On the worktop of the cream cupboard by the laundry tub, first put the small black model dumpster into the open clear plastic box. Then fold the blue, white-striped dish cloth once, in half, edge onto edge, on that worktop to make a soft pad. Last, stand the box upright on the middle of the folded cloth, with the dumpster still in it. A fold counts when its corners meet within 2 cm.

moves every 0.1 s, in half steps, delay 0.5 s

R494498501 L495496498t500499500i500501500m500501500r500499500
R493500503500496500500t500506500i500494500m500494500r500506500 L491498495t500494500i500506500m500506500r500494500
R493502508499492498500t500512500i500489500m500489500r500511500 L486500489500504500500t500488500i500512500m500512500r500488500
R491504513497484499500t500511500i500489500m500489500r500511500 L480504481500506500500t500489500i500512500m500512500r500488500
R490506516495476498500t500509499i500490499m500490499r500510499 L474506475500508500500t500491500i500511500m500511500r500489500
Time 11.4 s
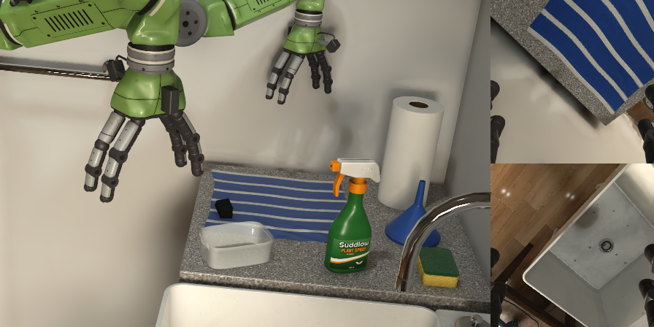C523 R478612493500600500574500567126t518426647i518574647m482574647r482426647e406567517 L544637671500600500426500433126t518574647i518426647m482426647r482574647e475594641

R488508521495470498500t500506500i500489500m500489500r500511500 L468508466500510500500t500494500i500511500m500511500r500489500
R488510526495466498500t500505500i500489500m500489500r500511500 L462510458500512500500t500495500i500511500m500511500r500489500
R490512525495464498500t500506500i500488500m500488500r500512500 L457514452500514500500t500495500i500511500m500511500r500489500
R490512525494464496500t500507500i500489500m500489500r500511500 L455514448498516501500t500493500i500511500m500511500r500489500
R488510526494464496500t500508500i500489500m500489500r500511500 L454514447498516501500t500492500i500511500m500511500r500489500
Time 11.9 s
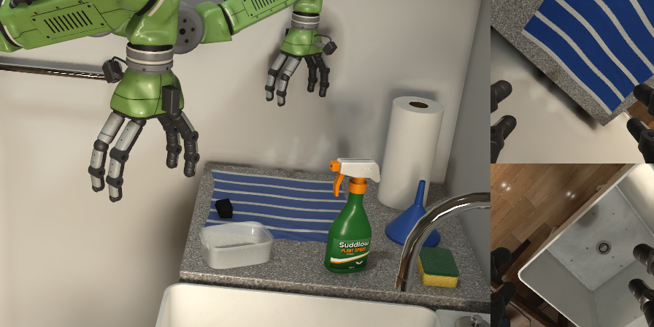C523 R478613494500600499569500572110t518437647i518564647m482564647r482436647e405568518 L543638669500600500424500435110t518563647i518437647m482437647r482563647e474598640

R488510526495464498500t500508500i500488500m500488500r500512500 L454514447501516502500t500491500i500512500m500512500r500488500
R490510525495464498500t500508500i500488500m500488500r500512500e493530517 L455516448501516502500t500491500i500512500m500512500r500488500
R492512524495464498500t500509500i500490500m500490500r500510500 L457518447498518501500t500491500i500505500m500505500r500495500
R490512525495464498500t500509500i500495500m500495500r500505500 L457518447498518501500t500492500i500505500m500505500r500495500
R490510525495464498500t500511500i500497500m500497500r500503500 L455518448499516503500t500490500i500503500m500503500r500497500
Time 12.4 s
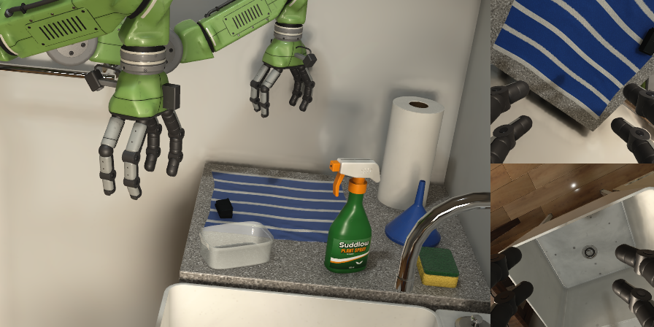C523 R476616500504600494543504590084t518447647i518547647m482547647r482453647e401575523 L534642658501600500417501444085t518554647i518453647m482453647r482547647e465607632

R490510525494464496500t500502500i500495499m500495499r500505499 L455514448499516503500t500497499i500507499m500507499r500493499
R490512525494464496500t500509498i500483496m500483496r500517496 L457514447498516501500t500489498i500519496m500519496r500481496
R490512525495466498500t500504500i500499500m500499500r500501500 L459516451500516500500t500496500i500501500m500501500r500499500
R492510524495466498500t500508499i500495499m500495499r500505499 L460514455500514500500t500492499i500506499m500506499r500494499
R492510524495464498500t500500501i500508502m500508502r500492502 L468512460498512501500t500501501i500491502m500491502r500509502
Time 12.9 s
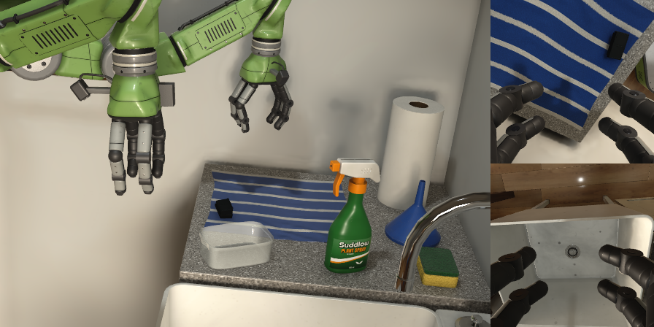C523 R474620508509599491506509599054t518461647i518532647m482532647r482468647e397582528 L521647642501600501408501460056t518539647i518466647m482466647r482534647e452612623

R490512525495464498500 L474510468498510501500
R490510525494464496500i500506501m500506501r500494501 L481508478499508503500
R490510525494464496500 L484504485i500497500m500497500r500503500
R492510524495464498500 L489500492500502500500
R492510524495464498500 L494498496
